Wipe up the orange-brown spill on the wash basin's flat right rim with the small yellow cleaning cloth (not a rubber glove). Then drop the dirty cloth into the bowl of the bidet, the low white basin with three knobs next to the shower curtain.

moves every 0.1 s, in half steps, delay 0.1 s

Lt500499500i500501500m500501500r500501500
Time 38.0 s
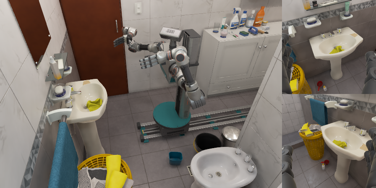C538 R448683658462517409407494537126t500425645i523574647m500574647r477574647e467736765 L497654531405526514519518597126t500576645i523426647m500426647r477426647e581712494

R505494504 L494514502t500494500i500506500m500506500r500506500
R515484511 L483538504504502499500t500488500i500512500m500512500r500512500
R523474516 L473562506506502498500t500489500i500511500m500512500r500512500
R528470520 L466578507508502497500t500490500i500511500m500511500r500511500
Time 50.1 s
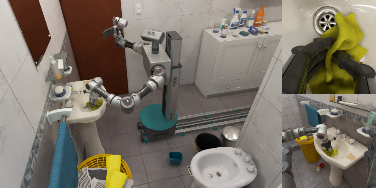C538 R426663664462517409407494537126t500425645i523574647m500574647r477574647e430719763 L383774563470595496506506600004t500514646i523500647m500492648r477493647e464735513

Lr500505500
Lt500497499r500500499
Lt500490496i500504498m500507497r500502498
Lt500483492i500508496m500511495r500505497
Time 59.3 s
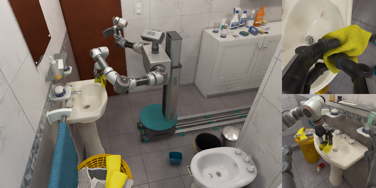C538 R426663664462517409407494537126t500425645i523574647m500574647r477574647e430719763 L399720591468595504584527547002t500509644i523508643m500490648r477504643e456696523

hold
hold
hold
hold
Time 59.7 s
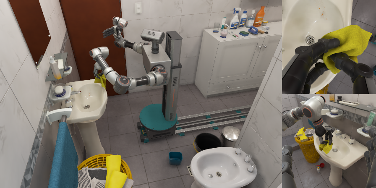C538 R426663664462517409407494537126t500425645i523574647m500574647r477574647e430719763 L399720591468595504584526547002t500509644i523508643m500490648r477504643e456696523

hold
hold
hold
hold
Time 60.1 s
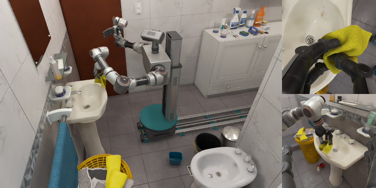C538 R426663664462517409407494537126t500425645i523574647m500574647r477574647e430719763 L399720591468595504584526547002t500509644i523508643m500490648r477504643e456696523

hold
hold
hold
B500500503
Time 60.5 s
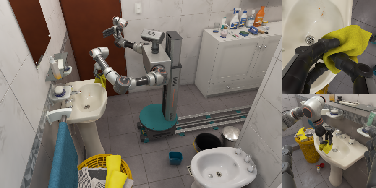C538 R426663664462517409407494537126t500425645i523574647m500574647r477574647e430719763 L399720591468595504584526547002t500509644i523508643m500490648r477504643e456696523

B500500511
B500500521
B500500531
B500500540
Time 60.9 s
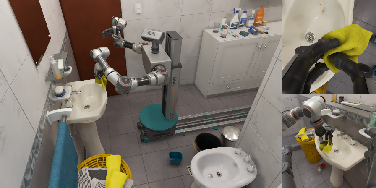C538 R426663660465517408406494534126t500425645i523574647m500574647r477574647e426719760 L401720587468595502583527550002t500509644i523508643m500489648r477504643e460696520

B500500548
B500500556
B500500563
B500500569
